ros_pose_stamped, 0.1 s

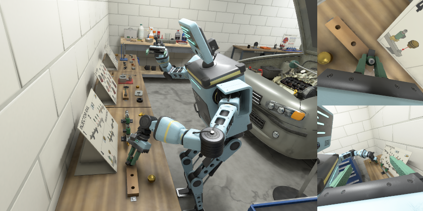R 382 -231 437, 28 96 -9, 96 -28 -1, 110. L 574 352 45, 40 27 -87, 56 -83 0, 23. Base. Camera 631 1082 729, -20 -87 -45, -98 18 8
right_pose: {position: {x: 0.3823, y: -0.2311, z: 0.4365}, orientation: {x: -0.594, y: -0.440, z: -0.536, w: 0.407}}
right_gripper: {position: 0.1100}
left_pose: {position: {x: 0.5739, y: 0.3523, z: 0.0454}, orientation: {x: -0.925, y: -0.283, z: -0.242, w: 0.074}}
left_gripper: {position: 0.0226}
base: {forward: 0.0000, left: 0.0000, turn_left: 0.000}

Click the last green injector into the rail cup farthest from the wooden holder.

right_pose: {position: {x: 0.3821, y: -0.2312, z: 0.4368}, orientation: {x: -0.594, y: -0.440, z: -0.536, w: 0.407}}
left_pose: {position: {x: 0.5734, y: 0.3514, z: 0.0604}, orientation: {x: -0.925, y: -0.283, z: -0.242, w: 0.074}}
left_gripper: {position: 0.0000}
base: {forward: -0.0001, left: 0.0001, turn_left: 0.000}
